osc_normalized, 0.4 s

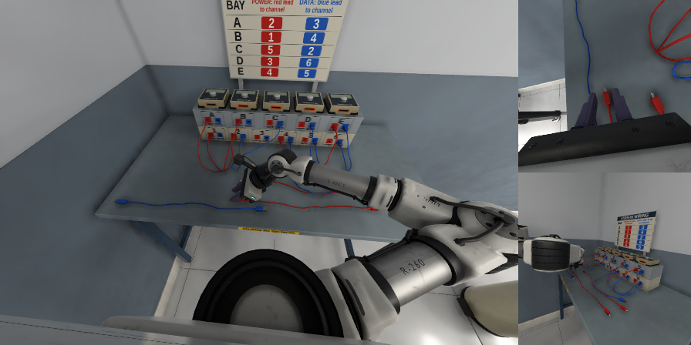R 562 118 43, 0 65 -76, 100 0 0, 28. Base. Head 5 50. Camera 247 7 544, 64 6 -77, 9 -100 0

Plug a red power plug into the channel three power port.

[-0.003, 0.005, -0.019, -0.002, -0.002, 0.010, 0.49, 0.000, 0.000, 0.000, 0.000, 0.000]
